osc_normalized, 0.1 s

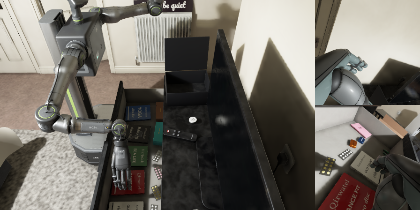R 420 -790 816, 3 -1 -100, 8 -100 1, 114, tips 18 -26 140, 25 139 139, 5 139 140, -15 139 136, -34 136 113. L 702 61 1426, 2 -89 -45, -100 -1 -3, 114, tips 18 13 147, 25 -124 148, 5 -125 149, -15 -125 145, -33 -123 122. Camera 622 -1408 1898, -5 71 -70, 100 4 -3

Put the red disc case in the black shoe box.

[-0.002, -0.005, -0.072, 0.000, 0.000, 0.000, -1.00, 0.000, 0.025, 0.011, 0.000, -0.016, 0.006, 0.000, -0.008, 0.004, 0.000, -0.014, 0.008, 0.000, -0.012, 0.007, 0.000, 0.000, 0.000, 0.000, 0.000, 0.000, -1.00, 0.000, 0.000, 0.000, 0.000, 0.000, 0.000, 0.000, 0.000, 0.000, 0.000, 0.000, 0.000, 0.000, 0.000, 0.000]
